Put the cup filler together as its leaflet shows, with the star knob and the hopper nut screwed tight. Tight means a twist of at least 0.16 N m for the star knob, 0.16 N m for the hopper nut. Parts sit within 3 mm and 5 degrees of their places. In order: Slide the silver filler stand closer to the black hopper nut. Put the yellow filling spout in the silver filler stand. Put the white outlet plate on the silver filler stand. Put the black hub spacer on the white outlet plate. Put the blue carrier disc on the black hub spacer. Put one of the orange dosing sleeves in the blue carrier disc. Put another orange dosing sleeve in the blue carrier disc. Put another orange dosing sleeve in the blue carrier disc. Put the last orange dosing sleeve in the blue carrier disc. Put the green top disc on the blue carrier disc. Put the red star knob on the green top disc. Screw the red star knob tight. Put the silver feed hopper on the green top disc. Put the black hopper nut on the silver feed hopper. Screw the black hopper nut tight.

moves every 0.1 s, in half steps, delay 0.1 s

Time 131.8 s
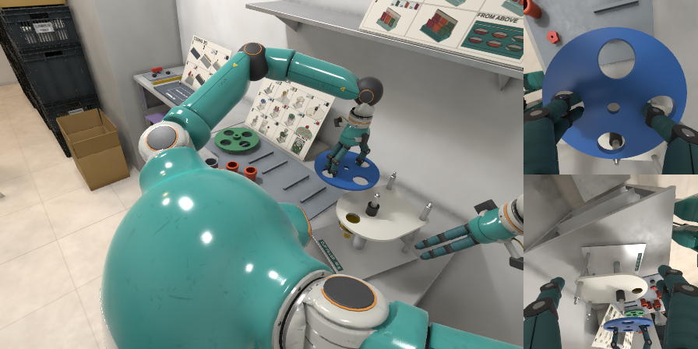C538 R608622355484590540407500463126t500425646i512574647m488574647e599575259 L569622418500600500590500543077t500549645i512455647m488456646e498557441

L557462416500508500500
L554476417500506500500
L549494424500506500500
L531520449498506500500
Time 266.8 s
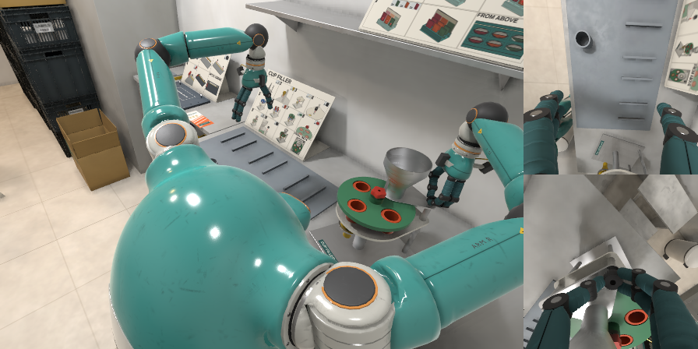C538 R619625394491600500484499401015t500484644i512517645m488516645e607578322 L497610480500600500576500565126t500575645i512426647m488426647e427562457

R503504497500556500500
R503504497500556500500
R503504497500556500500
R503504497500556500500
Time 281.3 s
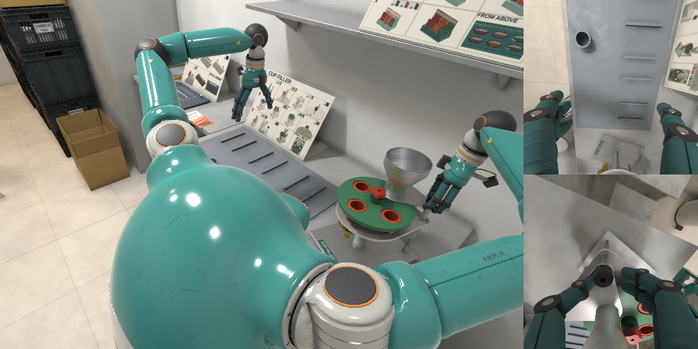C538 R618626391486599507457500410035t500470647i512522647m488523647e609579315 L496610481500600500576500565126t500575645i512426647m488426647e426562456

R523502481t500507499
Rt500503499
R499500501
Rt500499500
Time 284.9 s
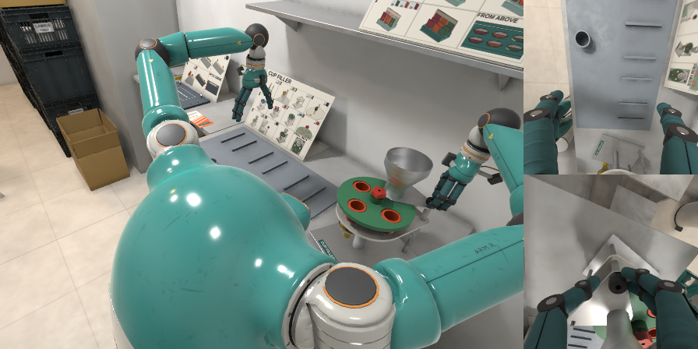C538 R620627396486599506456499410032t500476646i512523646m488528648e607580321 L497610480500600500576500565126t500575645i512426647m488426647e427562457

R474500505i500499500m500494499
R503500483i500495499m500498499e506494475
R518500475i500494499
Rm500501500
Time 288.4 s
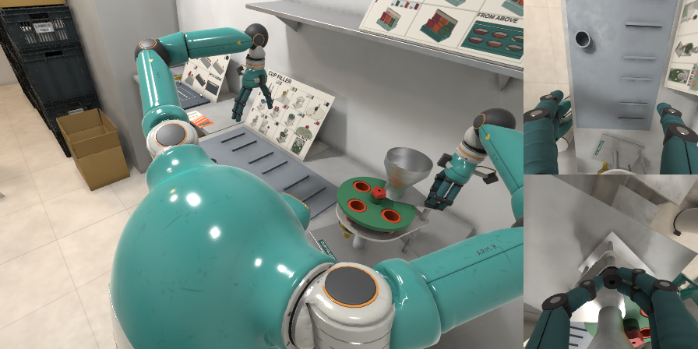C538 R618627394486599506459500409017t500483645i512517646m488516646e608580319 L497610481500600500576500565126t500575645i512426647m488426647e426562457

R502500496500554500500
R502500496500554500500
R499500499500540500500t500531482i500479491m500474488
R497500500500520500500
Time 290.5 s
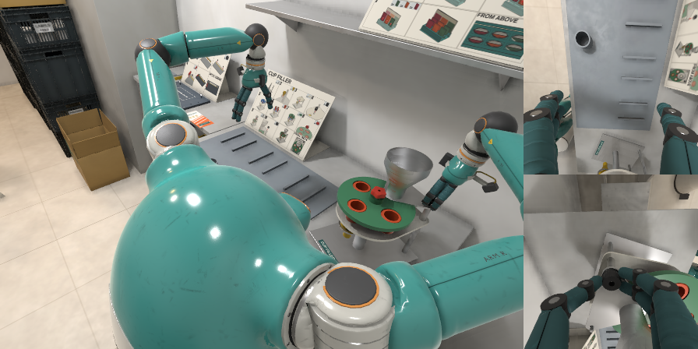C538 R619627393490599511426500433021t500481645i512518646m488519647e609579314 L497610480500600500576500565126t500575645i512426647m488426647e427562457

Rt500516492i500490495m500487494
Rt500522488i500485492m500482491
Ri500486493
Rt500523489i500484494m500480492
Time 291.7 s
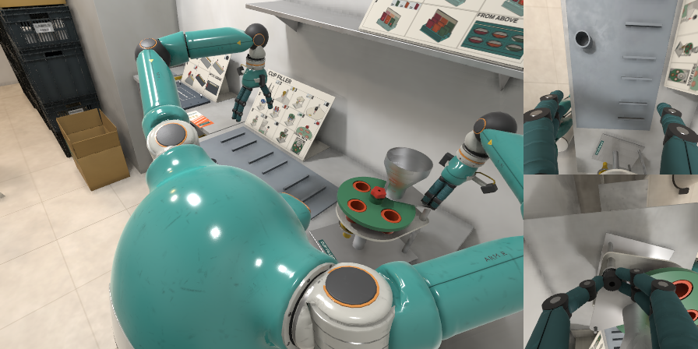C538 R619627393491599512419500441016t500483644i512515645m488517646e609579314 L497610481500600500576500565126t500575645i512426647m488426647e426562457

R497498497500546500500t500530483i500480491m500474488
R499498499500526500500t500532482i500479490m500473487
Ri500480491m500472487
hold
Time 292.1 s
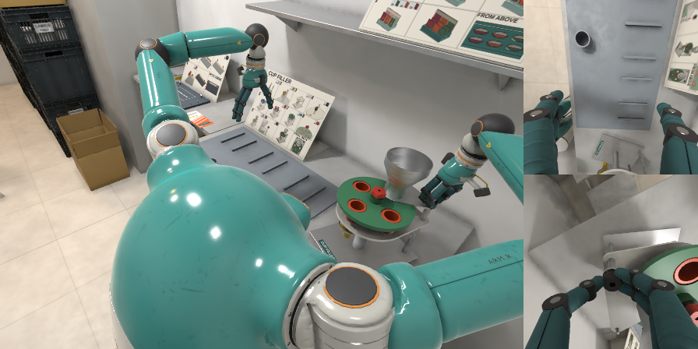C538 R619627393495599514405500468015t500483645i512513645m488517646e609578311 L497610480500600500576500565126t500575645i512426647m488426647e427562457

hold
Rt500519492i500489496m500484494
Rt500502500i500499500m500498500
Rt500499500i500501500m500501500
Rt500498500i500503500m500502500
Rt500497499i500504499m500503499
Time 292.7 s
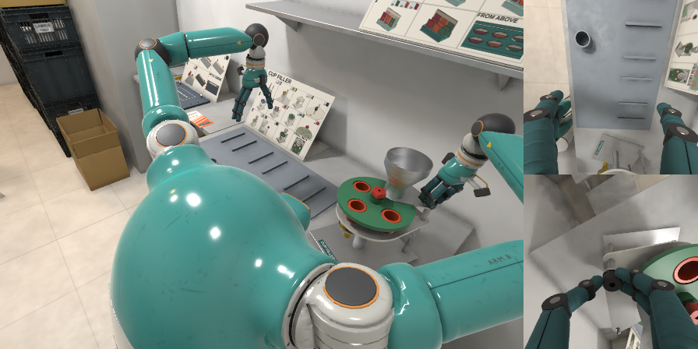C538 R619627393495599514405500468019t500481645i512514646m488519647e609578311 L497610480500600500576500565126t500575645i512426647m488426647e427562457

Rt500493499i500510500m500506499
Rt500490500i500513501m500508500
Rt500493500i500514501
Rt500497501i500507501m500504500
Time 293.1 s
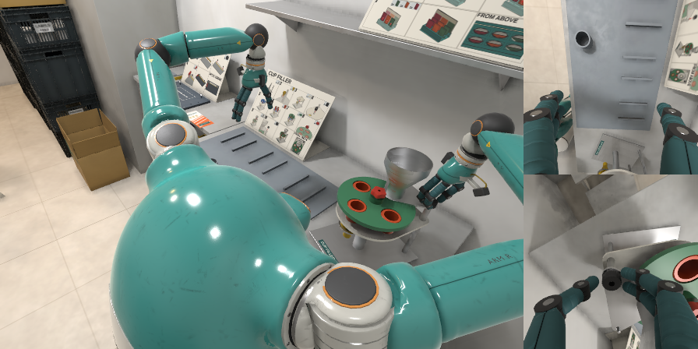C538 R619627393495599514405500469035t500473645i512524646m488525646e609578311 L497610481500600500576500565126t500575645i512426647m488426647e427562457

Ri500502501m500501500
hold
hold
Ri500499500
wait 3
R505492487
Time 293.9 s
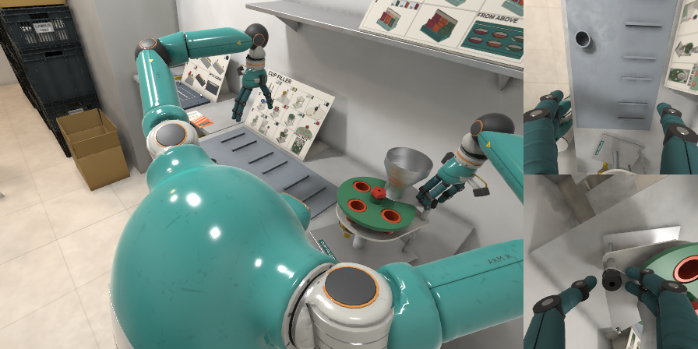C538 R619627393495599514405500469039t500472646i512528647m488528647e609578311 L497610480500600500576500565126t500575645i512426647m488426647e427562457

R509482475
R511476468
R511478465
R511482457
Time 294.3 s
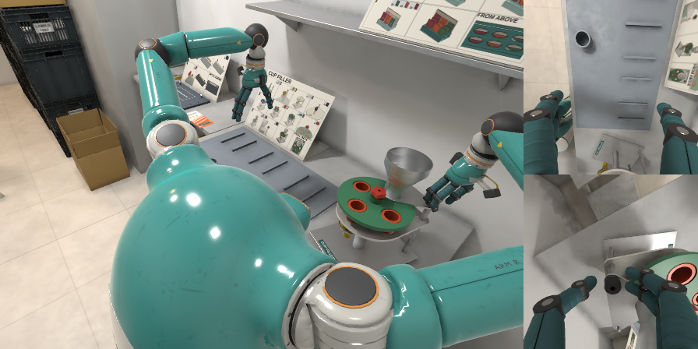C538 R621623387496599514405500469039t500472646i512528647m488528647e610576306 L497610480500600500576500565126t500575645i512426647m488426647e426562457

R512484448
R508486435
R500486426
R486488420
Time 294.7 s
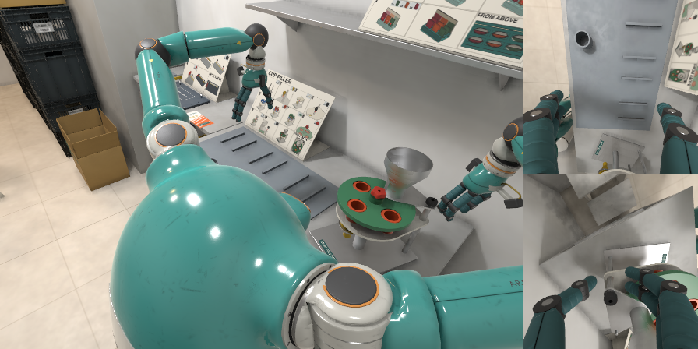C538 R623619373496599514405500469039t500472646i512528647m488528647e610574292 L497610480500600500576500565126t500575645i512426647m488426647e427562457

R476490421e487484419
R477492434
R483494453
R492498477
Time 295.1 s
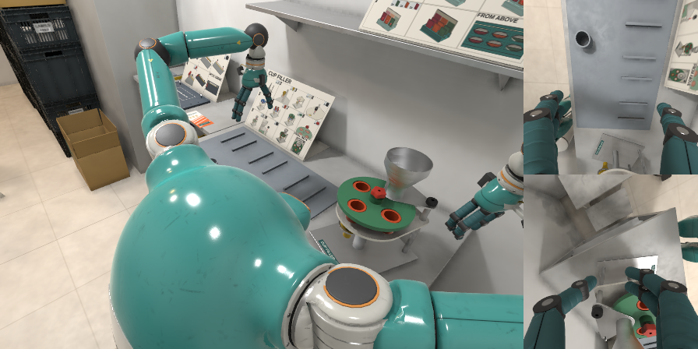C538 R618618359496599514405501469039t500472646i512528647m488528647e607571278 L496610480500600500576500565126t500575645i512426647m488426647e426562456

R497498494
hold
hold
hold
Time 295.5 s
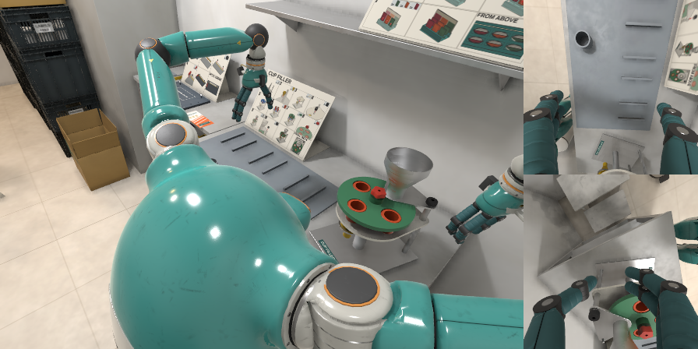C538 R618618358495599514405500469039t500472646i512528647m488528647e607571277 L497610481500600500576500565126t500575645i512426647m488426647e427562457

hold
hold
hold
hold
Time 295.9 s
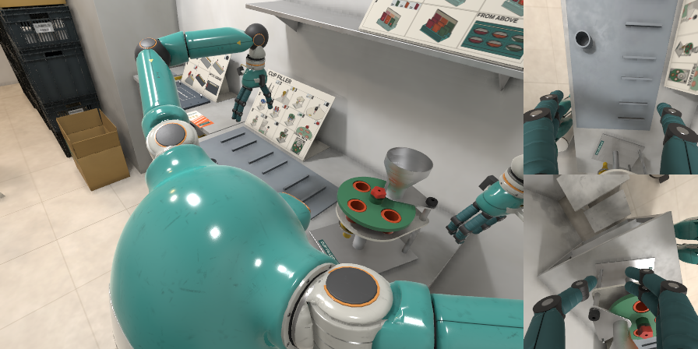C538 R618617358495599514405500469039t500472646i512528647m488528647e607571277 L497610480500600500576500565126t500575645i512426647m488426647e427562456

hold
hold
hold
hold
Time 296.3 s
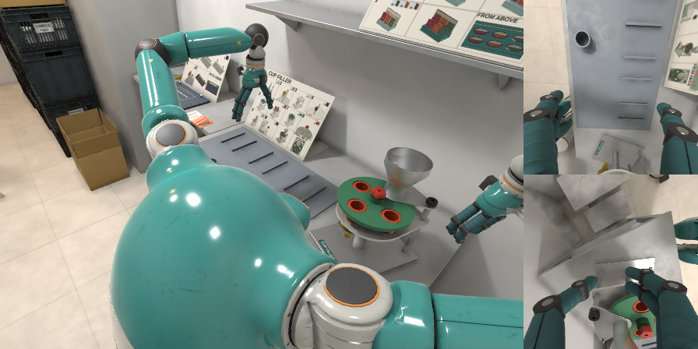C538 R618617358495599514405500469039t500472646i512528647m488528647e607571277 L497610480500600500576500565126t500575645i512426647m488426647e427562456

done
